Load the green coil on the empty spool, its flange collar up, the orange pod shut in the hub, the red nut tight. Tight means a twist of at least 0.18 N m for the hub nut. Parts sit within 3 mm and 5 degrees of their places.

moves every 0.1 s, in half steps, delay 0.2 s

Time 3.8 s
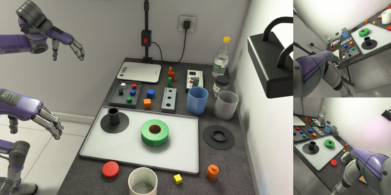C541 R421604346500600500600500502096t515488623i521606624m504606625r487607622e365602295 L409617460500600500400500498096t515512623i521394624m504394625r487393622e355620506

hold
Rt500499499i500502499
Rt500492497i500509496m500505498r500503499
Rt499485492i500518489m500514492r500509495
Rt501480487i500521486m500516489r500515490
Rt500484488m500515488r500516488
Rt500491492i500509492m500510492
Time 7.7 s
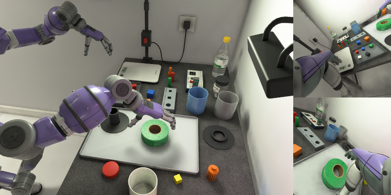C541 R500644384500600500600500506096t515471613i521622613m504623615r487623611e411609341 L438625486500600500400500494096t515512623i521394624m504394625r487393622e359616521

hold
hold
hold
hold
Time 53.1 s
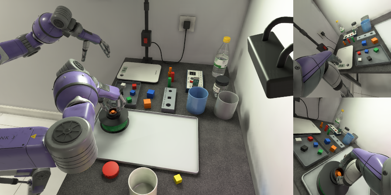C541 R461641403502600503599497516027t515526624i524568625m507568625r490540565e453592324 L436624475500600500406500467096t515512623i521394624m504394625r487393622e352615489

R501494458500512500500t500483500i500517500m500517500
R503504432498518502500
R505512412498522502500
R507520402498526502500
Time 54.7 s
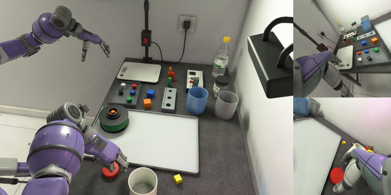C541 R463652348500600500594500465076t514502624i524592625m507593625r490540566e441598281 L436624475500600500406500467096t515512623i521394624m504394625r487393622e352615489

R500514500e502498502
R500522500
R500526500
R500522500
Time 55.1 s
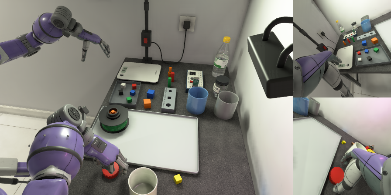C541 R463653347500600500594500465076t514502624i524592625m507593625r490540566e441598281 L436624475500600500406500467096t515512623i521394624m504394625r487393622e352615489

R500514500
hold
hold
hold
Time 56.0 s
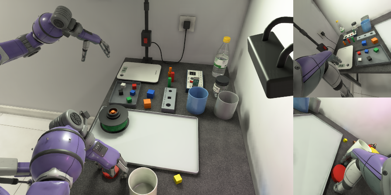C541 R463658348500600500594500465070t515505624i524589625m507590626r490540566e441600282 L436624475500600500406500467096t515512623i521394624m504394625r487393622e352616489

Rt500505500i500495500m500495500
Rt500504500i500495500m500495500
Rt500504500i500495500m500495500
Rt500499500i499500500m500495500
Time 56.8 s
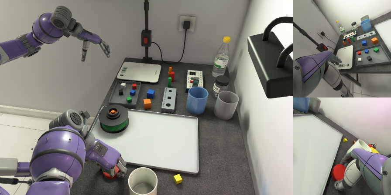C541 R463658348500600500594500465053t515511624i524580625m507578626r490540566e441600281 L436624475500600500406500467096t515512623i521394624m504394625r487393622e352616489

Rt501520497i499491499m499492498r500500497
Rt501520497i499489498m500490497r500500497
R500496500r500500497
R500486500m500490498r500500497
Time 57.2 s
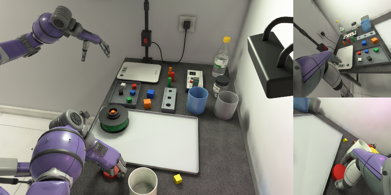C541 R463658348500600500594500465049t515514624i524579625m506578625r490540563e441600281 L436624475500600500406500467096t515512623i521394624m504394625r487393622e352616489

R499474504500496500500r500501497
R499468508500486500500
R499462520500476500500
R499456536500468502500r500501498
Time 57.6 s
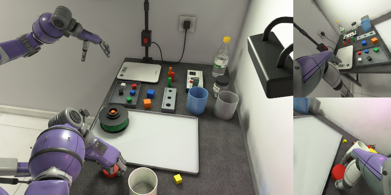C541 R463655348500600500594500466049t515514624i524578625m506577625r490540559e441599281 L436624475500600500406500467096t515512623i521394624m504394625r487393622e352616489

R500456550500464502500
R499462556500462500500
R498468560500462500500r500501499
R498472562500462500500
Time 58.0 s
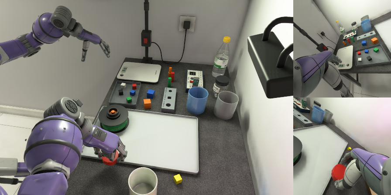C541 R463647353500600500599500484049t515514624i524578625m506577625r490542557e442595282 L436624475500600500406500467096t515512623i521394624m504394625r487393622e352616489

R497474566502460500500
R497478566502462500500e514484530
R497480568500460500500
R497482568500460500500
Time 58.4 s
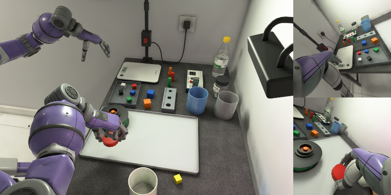C541 R463640368500600499599500516049t515514624i524578625m506577625r490543556e445592289 L436624475500600500406500467096t515512623i521394624m504394625r487393622e352616489

R497484568502462500500
R497486568502462500500
R497492570502460500500
R497496570502460500500
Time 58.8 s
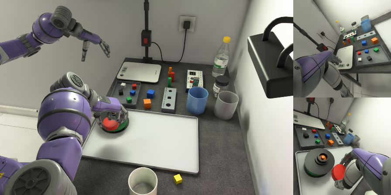C541 R462636383500600499590500544049t515514624i524578625m506577625r490543556e448590297 L436624475500600500406500467096t515512623i521394624m504394625r487393622e352615489

R498502562500466500500
R497508552500472500500
R499512538502478500500
R500514518502484500500
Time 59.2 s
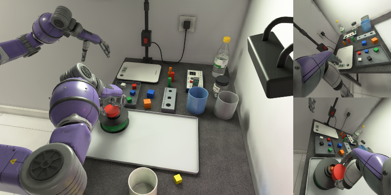C541 R462635397500600499574501567049t515514624i524578625m506577625r490543556e451590305 L436624475500600500406500467096t515512623i521394624m504394625r487393622e352615489

R499510506
R500506502
hold
hold
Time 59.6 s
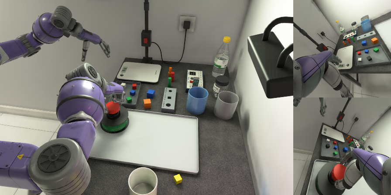C541 R461637403500600499565501576049t515514624i524578625m506577625r490543556e452592309 L436624475500600500406500467096t515512623i521394624m504394625r487393622e352615489

hold
R500506498
R500514500500498500500
R500518500e500502500
R500516500
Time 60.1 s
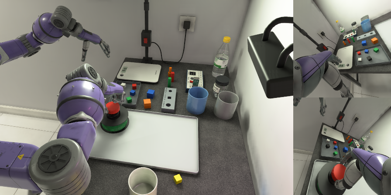C541 R461638403500600500565500576049t515514624i524578625m506577625r490543556e452592309 L436624475500600500406500467096t515512623i521394624m504394625r487393622e352615489

hold
R500504500
hold
hold
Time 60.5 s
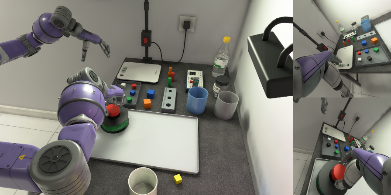C541 R461641403500600500565500576049t515514624i524578625m506577625r490543556e452593308 L435624475500600500406500467096t515512623i521394624m504394625r487393622e352616489

R500504500500528500500
R500504500500558500500
R500506500500584500500
R500506500498604500500
R500506500498610500500e501494603
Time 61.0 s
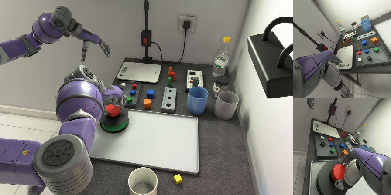C541 R461641403500600500583500556049t515514624i524578625m506577625r490543556e452593312 L435624475500600500406500467096t515512623i521394624m504394625r487393622e352616489

R500506500498612500500e492464608
R500506500498612500500e482434607
R500506498498612500500e475432600
R500506498498612498500e468436595
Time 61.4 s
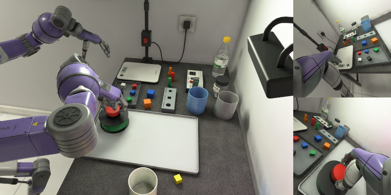C541 R461641403499600500598501479049t514514624i524577625m506577625r490543556e452589331 L435624475500600500406500467096t515512623i521394624m504394625r487393622e352615489

R502504498498614500500e458444591
R502504500498614500500e462470576
R502504500500612498500e483528554
R502504500500612500500
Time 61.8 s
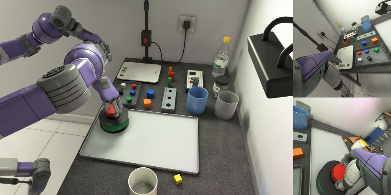C541 R461641403500600500552500414049t513513624i524577625m506577625r490543556e446575351 L435624475500600500406500467096t515512623i521394624m504394625r487393622e352616489

R500506498500612502500e492534533
R500506498498610500500e488514527
R500504500498610500500
R500504500500610500500t504521497i498491499m500492498e514536484
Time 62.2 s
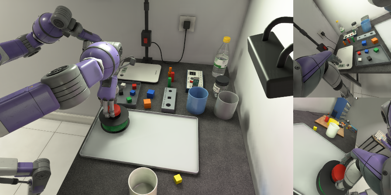C541 R461641403500600500472500404049t513513624i524577625m506577625r490543556e443581360 L436624475500600500406500467096t515512623i521394624m504394625r487393622e352616489

R500506498500610500500
R500506498500612500500e533526436
R502504498500612500500
R502506498500612502500
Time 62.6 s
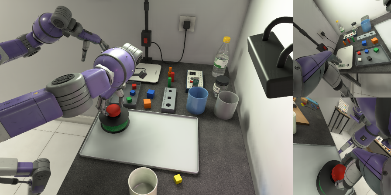C541 R461641403501600500411501454049t514513624i523577625m506577625r490543556e445586358 L436624475500600500406500467096t515512623i521394624m504394625r487393622e352615489

R500506498502612502500
R500504498502612500500
R500504498502610500500
R500504498502600502500
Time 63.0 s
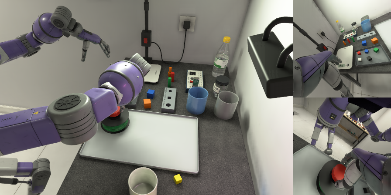C541 R461642403501600499403501524049t514513624i523577625m506577625r490543556e451587338 L435624475500600500406500467096t515512623i521394624m504394625r487393622e352615489

R500504498502580502500
R498504498502546502500e495482459
R498504498
R498504500500504500500
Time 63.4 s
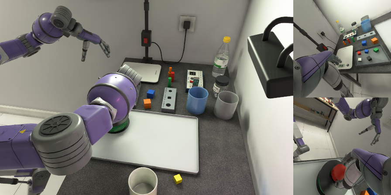C541 R461642403500600499442501582049t514513624i523577625m506577625r490543556e452583318 L436624475500600500406500467096t515512623i521394624m504394625r487393622e352615489

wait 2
R500502498t503516498i500493499m500494499
R500500498t501505500i500497500m500498500
Rt500499500i500501500m500501500
Rt500499500
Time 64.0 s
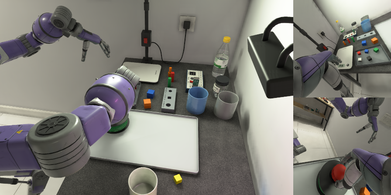C541 R461641403500600500448500586050t514513624i524578625m506577625r490543556e452581316 L436624475500600500406500467096t515512623i521394624m504394625r487393622e352615489

Rt500498500i500502500m500502500
Rt500498500i500502500m500502500
Rt500495500i500506500m500506500r500499502
R500500500500496500500t500495500i500507500m500508500r500499505
R500500500500472500500t501496500m500506500r500499505
R500500502500444500500r500499506
R500500502500420500500r500499505
